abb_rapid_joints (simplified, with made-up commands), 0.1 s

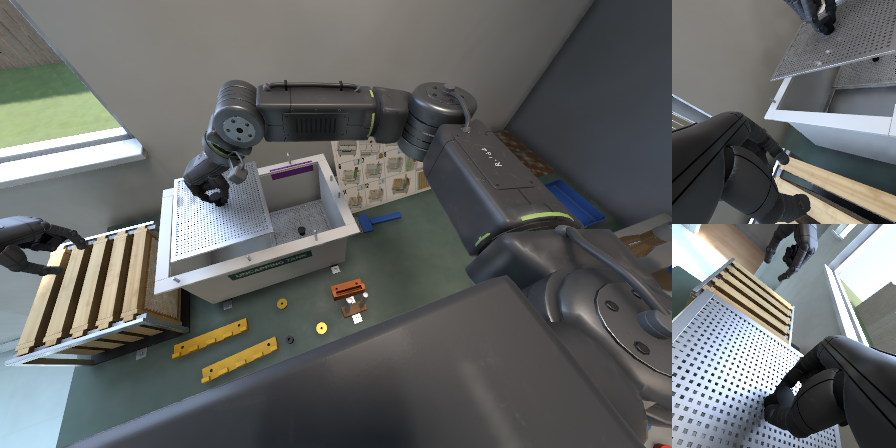R joints 87 18 -85 97 84 -55 4, 475 112 288, 2 5 -100, 25 97 5, 4, tips 13 29 104, 13 54 105, 5 38 53, -8 36 47, -18 35 43. L joints 94 95 -89 120 99 -57 -13, 423 361 295, 0 0 -100, -82 58 0, 21, tips 13 -16 104, 13 -63 105, 5 -37 62, -8 -34 56, -18 -33 50. Torso joints 719. Base. Head -19 57. Camera 120 -21 649, 51 -18 -84, -33 -94 0
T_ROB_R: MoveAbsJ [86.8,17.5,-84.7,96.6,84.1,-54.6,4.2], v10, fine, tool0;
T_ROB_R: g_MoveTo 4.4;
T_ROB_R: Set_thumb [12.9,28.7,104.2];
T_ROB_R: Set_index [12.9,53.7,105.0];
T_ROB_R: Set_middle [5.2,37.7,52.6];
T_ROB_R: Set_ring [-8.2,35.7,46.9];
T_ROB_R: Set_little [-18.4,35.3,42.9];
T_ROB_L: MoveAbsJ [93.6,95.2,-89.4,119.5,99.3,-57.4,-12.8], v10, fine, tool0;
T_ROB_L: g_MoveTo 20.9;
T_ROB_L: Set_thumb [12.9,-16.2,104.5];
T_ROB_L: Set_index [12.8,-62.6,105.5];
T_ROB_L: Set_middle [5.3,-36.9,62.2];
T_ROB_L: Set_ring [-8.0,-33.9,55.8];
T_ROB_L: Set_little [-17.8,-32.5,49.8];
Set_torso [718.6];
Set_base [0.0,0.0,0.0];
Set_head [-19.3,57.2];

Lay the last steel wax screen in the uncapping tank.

T_ROB_R: MoveAbsJ [86.2,11.9,-86.0,90.3,83.1,-52.1,3.7], v300, fine, tool0;
T_ROB_R: g_MoveTo 0.0;
T_ROB_R: Set_thumb [14.4,42.0,99.7];
T_ROB_R: Set_index [14.8,40.9,100.9];
T_ROB_R: Set_middle [5.2,37.8,52.6];
T_ROB_R: Set_ring [-8.3,35.0,47.5];
T_ROB_R: Set_little [-17.9,34.5,43.5];
T_ROB_L: MoveAbsJ [93.3,95.1,-88.6,119.6,99.5,-57.8,-12.5], v40, fine, tool0;
T_ROB_L: Set_thumb [13.1,-15.9,104.5];
T_ROB_L: Set_index [12.7,-62.4,105.5];
T_ROB_L: Set_middle [5.3,-36.9,62.4];
T_ROB_L: Set_ring [-8.0,-33.9,55.9];
T_ROB_L: Set_little [-17.7,-32.7,49.6];
Set_torso [716.2];
